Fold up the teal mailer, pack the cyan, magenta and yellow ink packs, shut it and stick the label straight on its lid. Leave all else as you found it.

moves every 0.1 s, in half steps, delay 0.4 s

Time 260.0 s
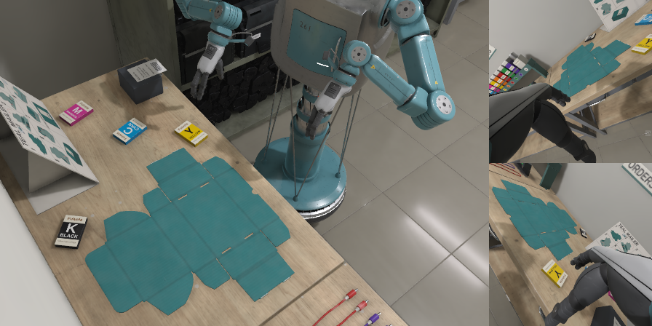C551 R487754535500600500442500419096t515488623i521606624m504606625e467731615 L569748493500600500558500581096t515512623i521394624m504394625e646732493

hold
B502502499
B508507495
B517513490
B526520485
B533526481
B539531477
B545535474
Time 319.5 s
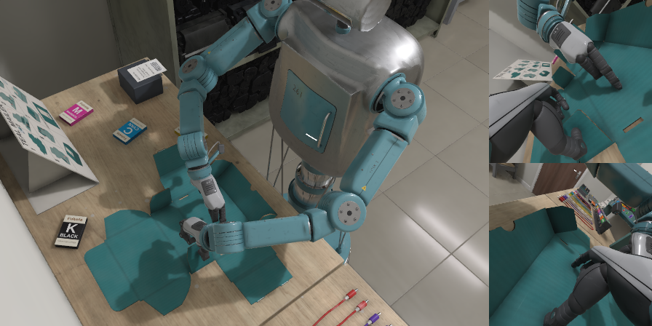C551 R494788436500600499545499411069t518488622i515601625m506543574e478740529 L481782406481598495565508425027t517482607i517425607m506457574e571736408

L498502499
Ri501489502
Rt497505500
hold
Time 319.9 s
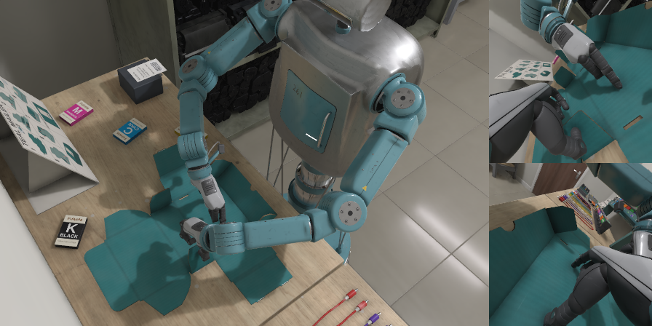C551 R494788436500600499545499411069t518488622i515601625m506543574e478740529 L481781406481598495566508425026t516482607i517425607m506457574e571736407

Rt496505501
Rt496505501
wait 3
Rt495505501
hold
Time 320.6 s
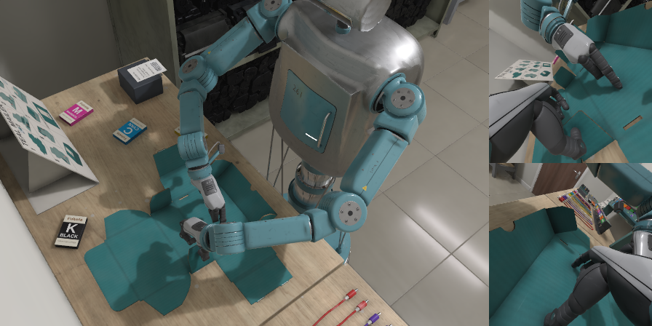C551 R495788436501600498545498411070t517487622i515601625m506543574e478740529 L481781406481598495565508425026t516482607i517425607m506457574e571736407

hold
Rt495505500
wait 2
Ri502489503
Rt495505501
hold
Rt494505501i502488503
Ri502489502
hold
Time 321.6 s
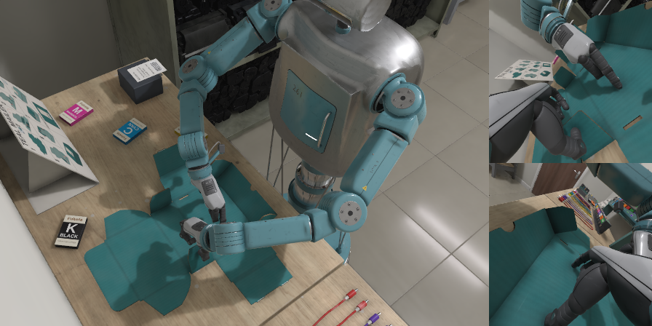C551 R495788437501600499545499411069t516488621i515601625m506543574e478740529 L481781406481598495565508425026t516482607i517425607m506457574e571736407

hold
Ri502488503
Rt494505500i502487503
Ri502488503
Rt493505500i502489502
hold
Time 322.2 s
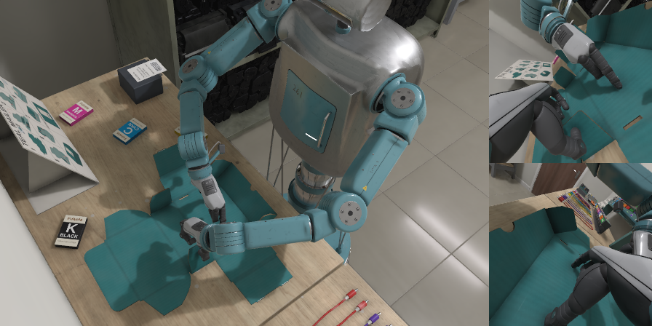C551 R495788436501600499545499410069t516488622i515601625m506543574e478740529 L481781406481598495565508425026t516482607i517425607m506457574e571736407

hold
Ri502488502
Ri502487503
hold
hold
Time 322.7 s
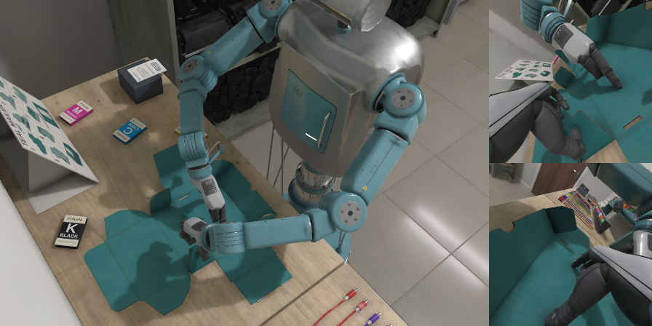C551 R495788436501600499544498410069t515488622i515601625m506543574e478740529 L481781406481598495565508425026t516482607i517425607m506457574e571736407

Ri502490502
hold
hold
Ri502489502
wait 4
Rt495505500
hold
hold
Ri503489503
hold
hold
Ri502489502
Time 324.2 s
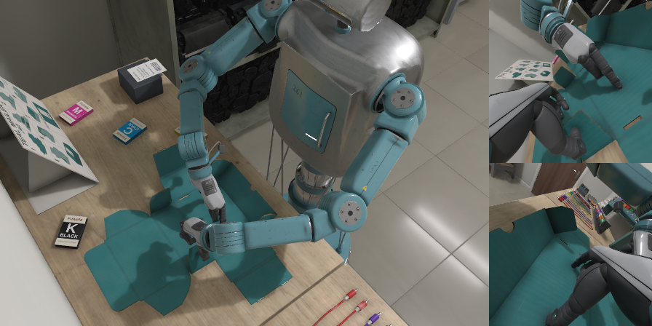C551 R495788436501600499545499410069t515489621i515601625m506543574e478740529 L481781406481598495565508425026t516482607i517425607m506457574e571736407

hold
L500502493497500498500t501495499i500505500
L501502484491500492500
L503502478488498489500i500505500
L503502478486498488500t500498500i500505500
L503500478486498488500i501505500
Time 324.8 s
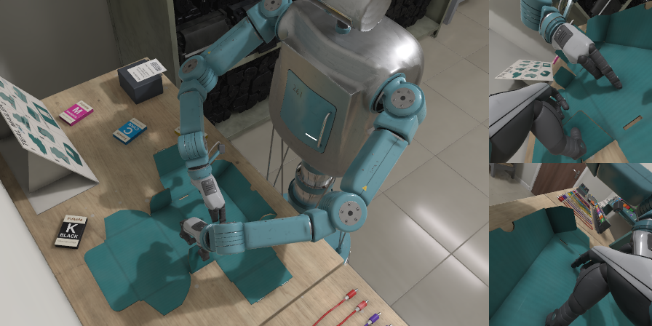C551 R495788436501600499544498410068t515489621i516601625m506543574e478740529 L481781406481598495565508425026t516482607i517425607m506457574e571736407

L503500478487498487500t500497500i500505500
L503502478487498487500t501497500i501505500
L503502478486498488500t501496500i501505500
L501502477486498488500t501496500i501505500
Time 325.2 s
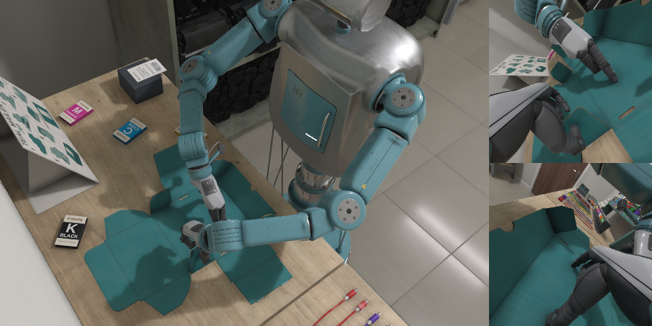C551 R495788436501600499544499410068t515489621i516601625m506543574e478740529 L483781402488598487566498425018t517477606i517431607m506457574e570733407

L501500477486498488500t500496500i500505500
L502500482489500491500t500496500i500505500
L501502491t500496500i500505500
Lt500496500i501505500
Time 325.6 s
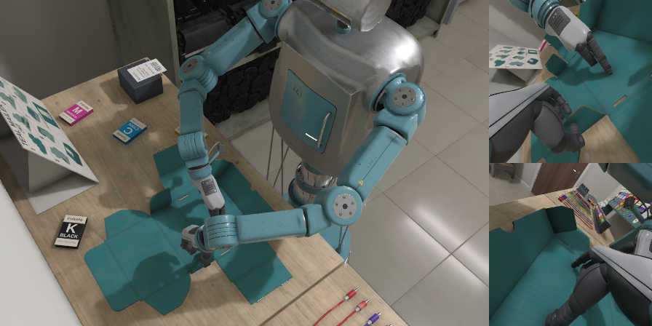C551 R495788436501600499544498410068t515489621i516601625m506543574e478740529 L484781397497597477567485427011t517473606i518438608m506457574e567730407

Ri501489502 Lt500496500i501505500
Rt495504501 Lt500496500
Lt500496500
Lt500499499i500502499
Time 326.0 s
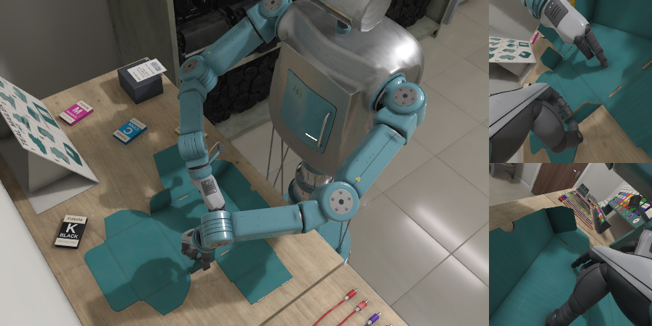C551 R495788436501600499544498410068t515489621i516601625m506543574e478740529 L485781394503595470566476429003t518468606i519444608m507457574e565727407

Rt496505501 Lt501497497i501504497m500500497
Lt501494496i501507495
Lm500500497
Li501508496m500500497
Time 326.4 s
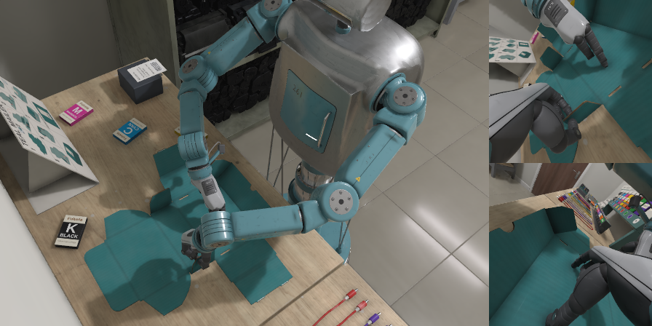C551 R495788436501600498545498411068t515488622i515600625m506543574e478740529 L485781394503595470566476429000t517465607i519447608m507457574e565727407

Lt501493497m500500497
Rt496504500 Lm500500497
Lm500500497
hold
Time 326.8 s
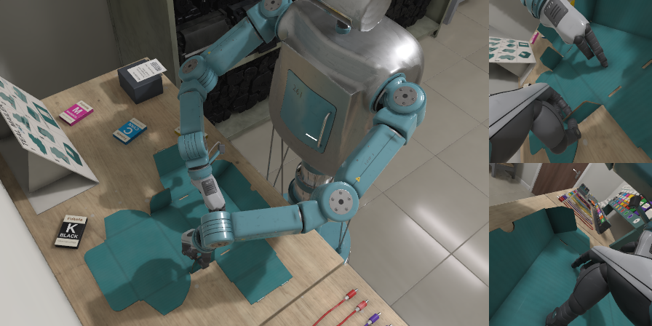C551 R495788436501600499545499411068t515489622i515601625m506543574e478740528 L485781394503595470566476429000t518465606i519448608m507456571e565727407

Lm500500497
hold
Ri502489503
Lm500499498
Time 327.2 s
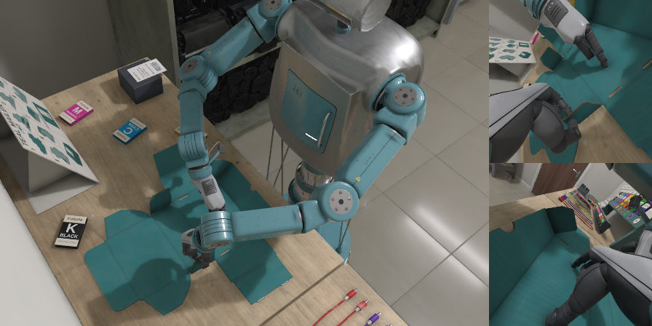C551 R495788436501600499545499411068t515489622i515601625m506543574e478740528 L485781394502596470566476429000t518465606i519448608m507456567e565727407

hold
Rt496504500
L499500497
Ri502490502 L509492504499498502500e521500483
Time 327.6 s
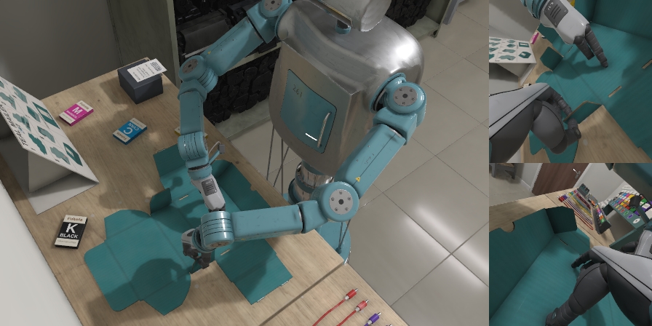C551 R495788436501600499545499411068t515489622i515601625m506543574e478740528 L485781394502596470566476429000t518465606i519448608m507456564e565727407

L522480514497498505500
L532476521494500506500
Rt496504501 L538480526494500506500
Ri501489502 L540484527497500505500
L542490528497500505500
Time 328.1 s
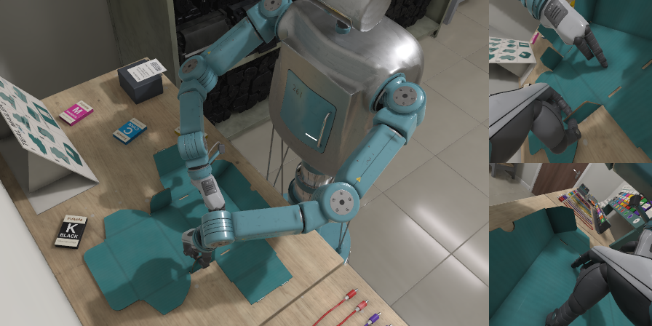C551 R495788436501600499545499411068t515489622i516601625m506543574e478739529 L485780394502595470566476429000t518465606i519448608m507455563e566727406

R494528508503500502500i500488502 L543498529497500505500
L542506531496500507500
L542514531496500507500
L542520528497500505500
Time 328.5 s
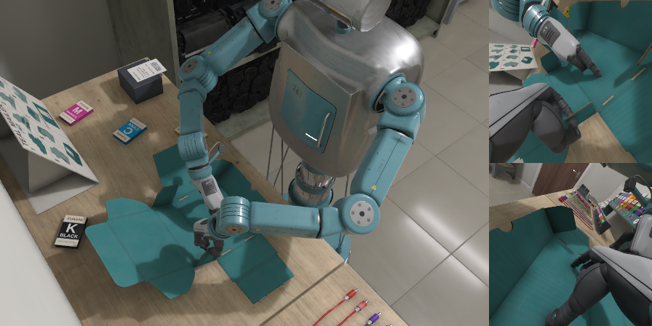C551 R495788436501600499545498411068t515488622i517600625m506543574e478740529 L492776399497594466568477430000t518464607i519448608m507455563e578730400

Ri499487502 L535524523498500503500
L527526518498500503500
L517520511
hold
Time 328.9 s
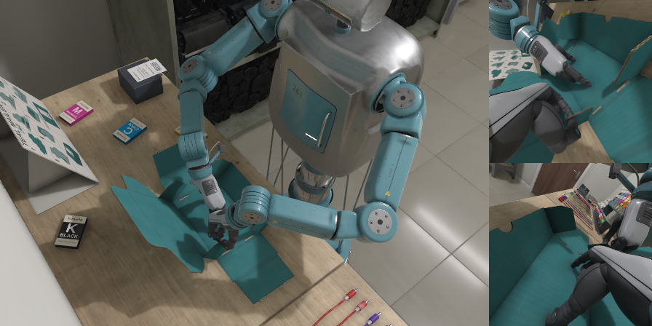C551 R495788436501600498545498411068t515489622i517600625m506543574e478740529 L501776405492593463569478431000t517465607i519448608m507455563e589733397

L488496489501500496500
Rt497504500 L470480477503500492500
Rt498504501i499487503 L455476467507498490500
L450482467507498490500
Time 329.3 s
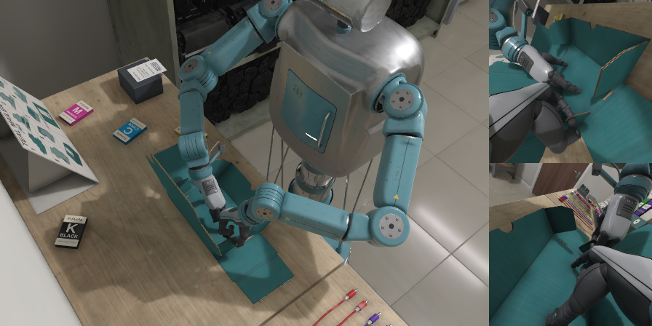C551 R495788436500600498545498411068t515489622i516600625m506543574e478740529 L506779409489592461569479431000t518465607i519448608m507455563e595736397

Ri499489502 L465492474504500493500
Ri499492501
Ri499493501 L496498495
Rt499504500
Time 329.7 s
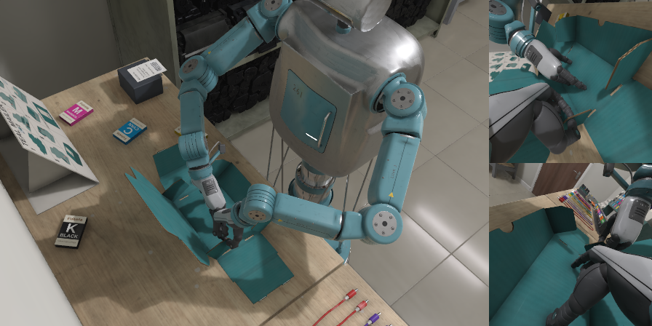C551 R495788436500600498545498411068t514488622i516600625m506543574e478740529 L501776405493593463568478431000t516465607i519449608m507455563e589733397

hold
hold
L498500499
hold
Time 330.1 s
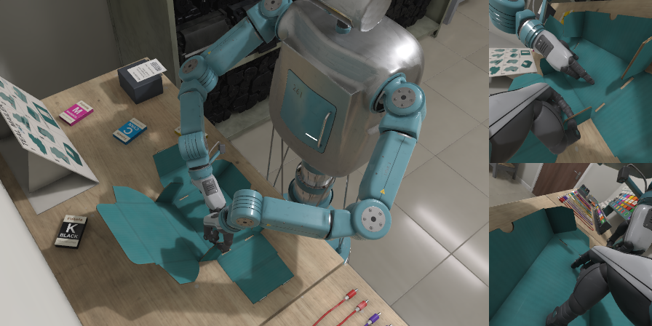C551 R495788436500600498545498411068t515489622i515600625m506543574e478740529 L497775402496594466568477430000t517465607i519448608m507455563e583731398

Ri500491502
Li501507496
Rt499504501 Lt502496501i500501503m500501503
Lt502506511i498484515m499502522
Lt499530518i499462518m498485549
Lt498542514i501458512m496453555
Ri499492501 Lt498536504i501468501m498437536
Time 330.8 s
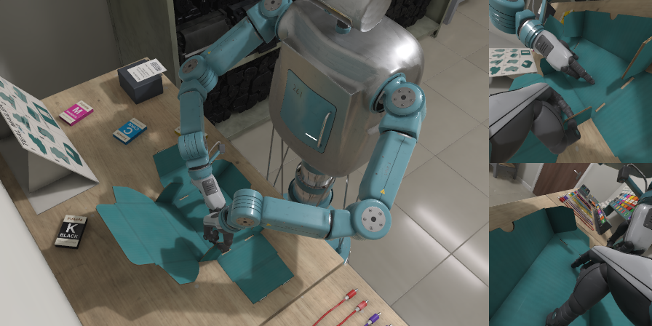C551 R495788437500600499546499411068t515489622i516600625m506543574e478739528 L497775402496594465568477430000t517465607i519448608m507455563e583731398

Li503485498m500453512
Lt499509498i503491498m501480501
Ri499491502 Lm501494499
Ri499490502
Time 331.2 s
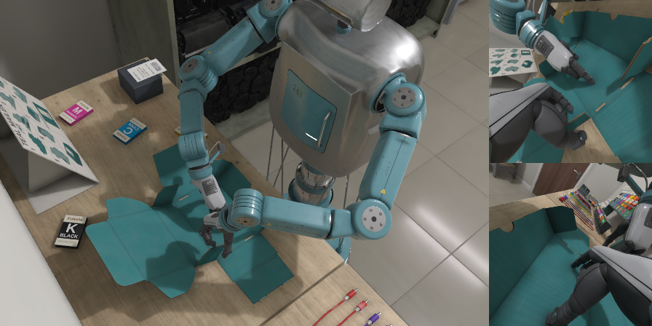C551 R495788437500600499545499411068t515489622i516600625m506543574e478739528 L497775402495594465568477430050t516492625i518413628m504441613e583731398

Rt500503500i499489502 Lm500498500
hold
hold
hold
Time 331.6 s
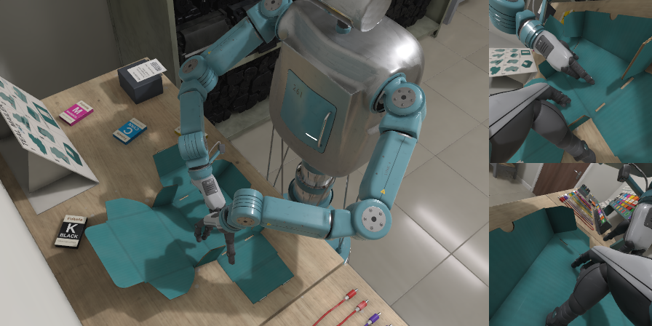C551 R495788437500600499546499411068t515489622i516601625m506543574e478739528 L497775402496594465568477430096t515512623i521397625m504395626e583731398

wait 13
L502468489503498499500t500490502i500505501m500506500
L508436484507494500500t500485502i500511501m500512500
L508432484516488498500t500486501i500510500m500511500
L508450488521484497500t500490500i500506499m500511500
L507470493529478496500t500498499i500505499m500505500e506486492
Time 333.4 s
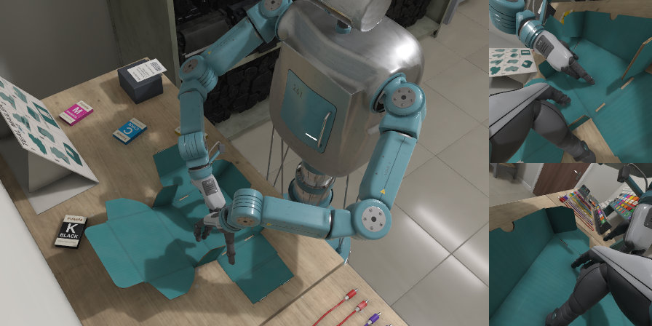C551 R495788436500600498546498411068t515489622i515600625m506543574e478740528 L497774402496594465568477430096t515512623i521396625m504394626e583731398

L505482496535474494500t500498500i500503500m500505500
L504492498539470495500t500499500i500503500m500504500
L504496501539468495500t500494500i500502500m500502500
L506498499539468495500t500499500i500501500m500502500
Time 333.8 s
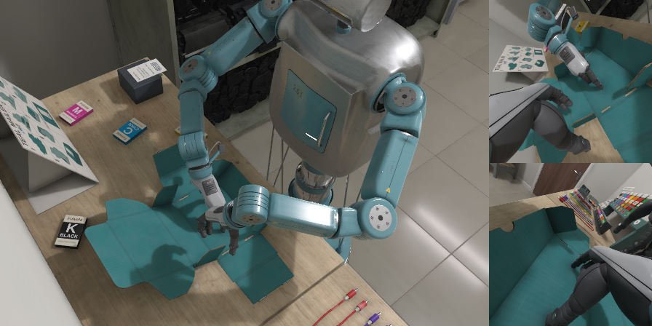C551 R495788436500600498546499411068t515489622i515600625m506543574e478739528 L500761400499597476574485435072t515495625i521409626m504408626e584727396

Rt500504501 L504498501539470495500t500496500i500503500m500502500
Rt501504501 L506498499539470495500t500502500i500500499m500501500
L506498499539468495500
L507500500541468496500i500499500
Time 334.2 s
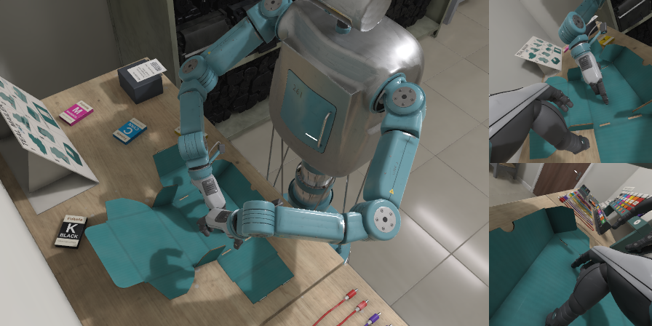C551 R495788436500600498546498411068t515489622i515600625m506543574e478740528 L501759401505600505587498450065t515492625i521413626m504412626e586727395

L507500500541470496500
L507500500539470495500
L507500500539468495500
L508500503539468495500
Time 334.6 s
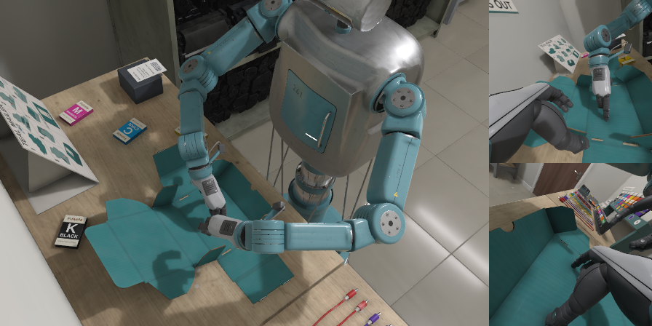C551 R495788436500600498546499411068t515489622i515600625m506543574e478740528 L503758403503594534596507472065t515493625i521413625m505413626e590730395

Rt501503500 L508500503539470495500
L508502503539470495500
L508502503541470496500
L509502504541468496500e548518508
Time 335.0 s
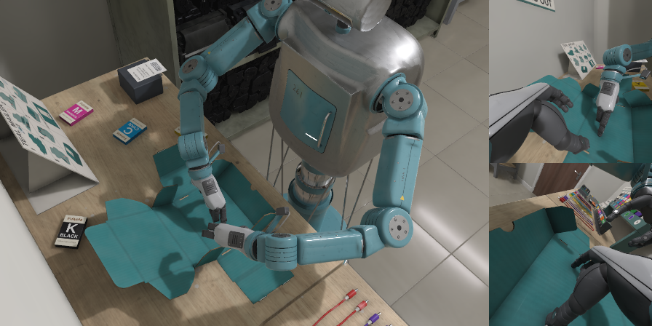C551 R495788436500600499546499411068t515489622i515600625m506543574e478739528 L505757404495580560600509497065t515493625i521413625m505413626e596735396

Rt502504501 L509502504539468495500
L509502504539470495500
L509502504539470495500
L510502507541470496500
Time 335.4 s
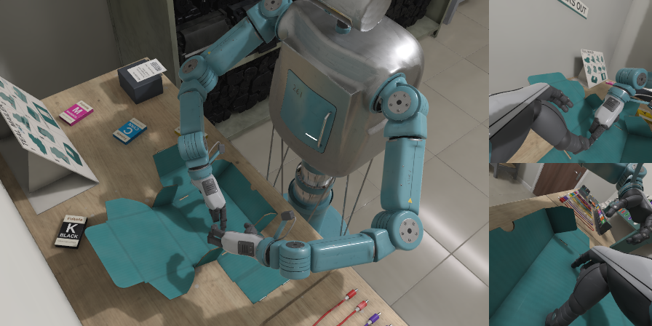C551 R495788436500600498546498411068t516489621i515600625m506543574e478740528 L506756406481560578598503521065t515493625i521413625m505413626e604740398

L510500507541468496500
L510502507539468495500
L507502507537472496500
L504502505524482497500
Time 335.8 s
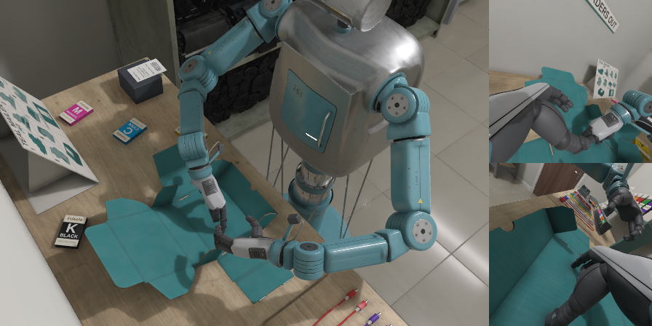C551 R495788436500600498546498411068t516489622i515600625m506543574e478739528 L508755408464537586590491542065t515493625i521413625m505413626e614743400

hold
Rt502503501
hold
hold
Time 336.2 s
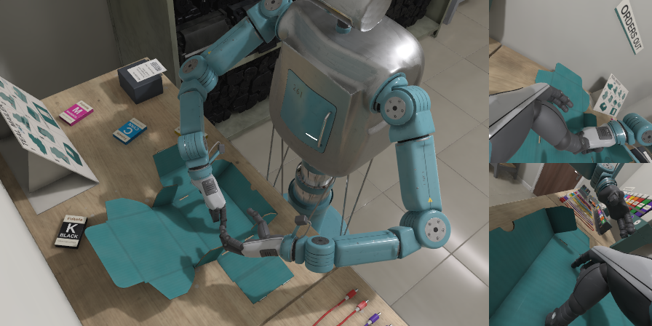C551 R495788436500600498546498411068t516489622i515600625m506543574e478739528 L510754410447515583580475555065t515493625i521413625m505413626e624745403

hold
Rt503503500
hold
hold
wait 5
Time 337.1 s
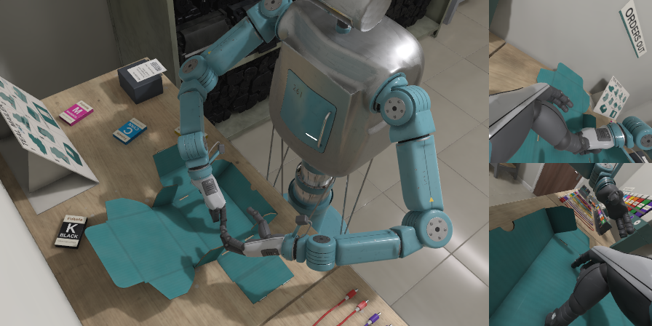C551 R495788436500600498546498411068t516489621i515600625m506543574e478739528 L510754410446514583579474556065t515493625i521413625m505413626e625745403

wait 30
Ri498489502
hold
hold
hold
hold
hold
hold
hold
hold
Ri499489502
L492504494
L465514477
L436528459502498501500
L426538456
L433546463500498500500
Rt503503501 L448554473
L464558486
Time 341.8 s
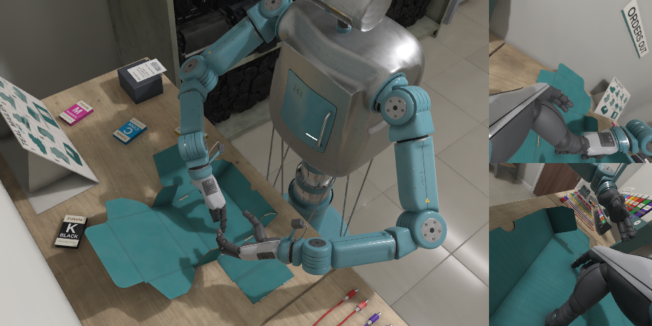C551 R495788436500600498546498411068t516489621i515600625m506543574e478739528 L506755407446514583579474556065t515493625i521413625m505413626e622746403

L490546501
Ri499490502 L514528514
L530504523e550504497
L535486526
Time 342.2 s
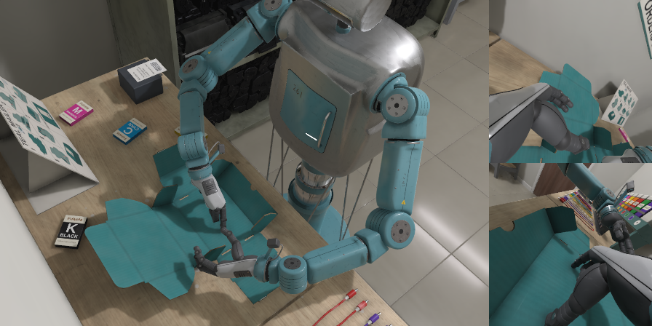C551 R495788436500600498546498411068t516488622i515600625m506543574e478739528 L493765400445513583579474556065t515493625i521413625m505413626e605751406

Ri499489502 L539482531m499501500
L543488533501500498500
L543494533
L541500532
